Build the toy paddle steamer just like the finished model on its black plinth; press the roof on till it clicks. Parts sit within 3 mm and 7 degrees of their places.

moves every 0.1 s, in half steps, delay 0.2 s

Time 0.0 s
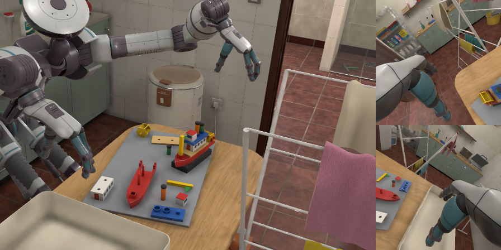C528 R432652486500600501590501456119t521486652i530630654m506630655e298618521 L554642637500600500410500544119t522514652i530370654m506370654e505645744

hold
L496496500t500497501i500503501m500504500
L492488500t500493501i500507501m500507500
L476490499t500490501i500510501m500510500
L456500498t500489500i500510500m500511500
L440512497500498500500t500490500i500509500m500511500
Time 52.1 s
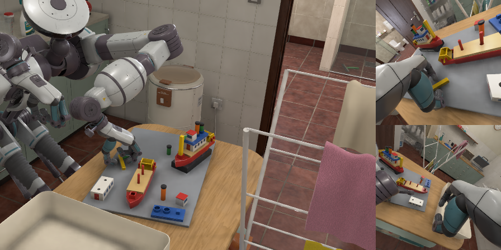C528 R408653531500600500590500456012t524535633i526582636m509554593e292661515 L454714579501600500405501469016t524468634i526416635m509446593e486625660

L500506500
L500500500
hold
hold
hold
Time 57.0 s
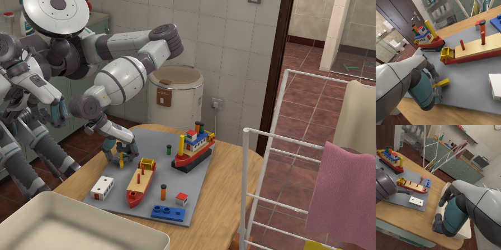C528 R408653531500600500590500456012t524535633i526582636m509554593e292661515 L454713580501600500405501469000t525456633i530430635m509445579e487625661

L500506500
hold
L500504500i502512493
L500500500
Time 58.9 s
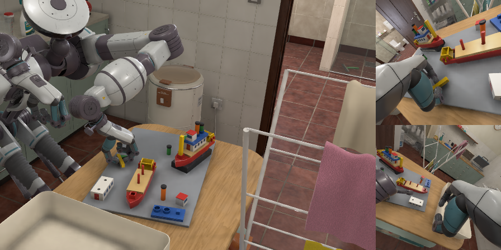C528 R408653531500600500590500456012t524535633i526582636m509554593e292661515 L454713580501600500405501469005t525461633i527427635m509444579e487625661

L500486498514560501500m500500507e505476526
L498486496518566499500t500498499m500501506e504470528
L496486496518570497500m500501505e506476530
L498488496516570497500e508478535
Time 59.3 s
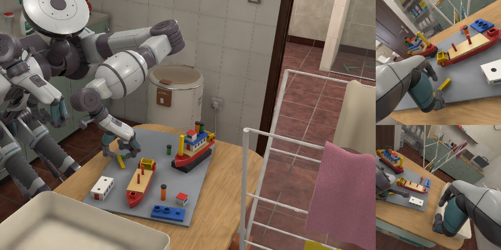C528 R408653531500600500590500456012t524535633i526582636m509554593e292661515 L454708580501600507400501499017t524468634i525416635m509445588e488620666

L498490498514570495500e508478537
L496488498514570493500e522506539
L496490500513570491500e530528542
L496494500511570491500
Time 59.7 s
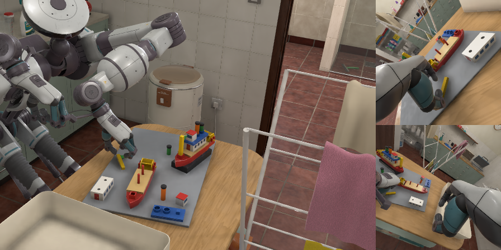C528 R408653531500600500590500456012t524535633i526582636m509554593e292661515 L454705580511598518413501549016t524467633i525416635m509446593e488615672

L498492500509570488500
L496492500509572486500e515492551
L496492500507572484500e513492551
L498492500503570484500e515494557
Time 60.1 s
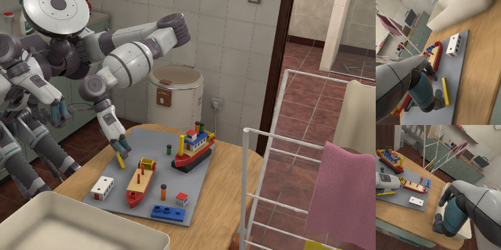C528 R408653531500600500590500456012t524535633i526582636m509554593e292661515 L454703580529594517449500586016t524467633i525416635m509446593e493618680

L498494500501570486500e519502563
L500496500499570486500
L502498500497570486500e520510571
L502502500495570486500
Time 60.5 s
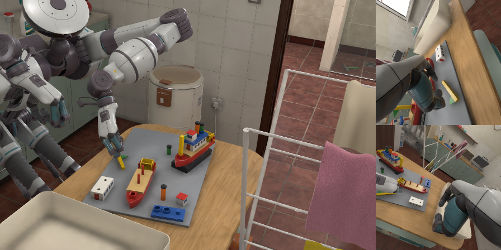C528 R408653531500600500590500456012t524535633i526582636m509554593e292661515 L453701579546589500500500600016t524467633i525416635m509446593e496616691

L502506502493572486500e512504569
L504512502491572487500e505490562
L506514504489570489500e487458547
L506516506488568491500e469424524
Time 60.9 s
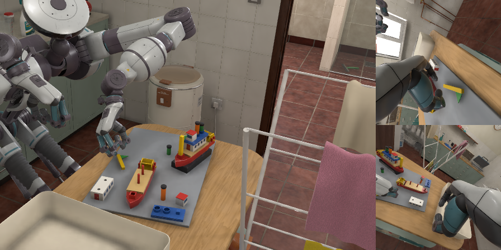C528 R408653531500600500590500456012t524535633i526582636m509554593e292661515 L454701577550582472550499587016t524467633i525416635m509446593e499617705

L506516504488562493500e445392489
L508514502488556495500
L508514502492542498500
L506516502496526500500
